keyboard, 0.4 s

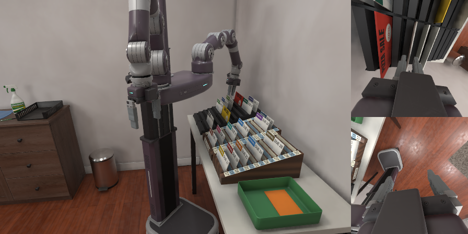R -116 276 684, 0 100 0, -64 0 -77, 94. L 409 470 1620, -18 98 -2, -98 -18 -6, 20. Base. Camera 671, -2 37 93, 100 5 0

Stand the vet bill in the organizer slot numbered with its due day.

L> a2 f3 w5
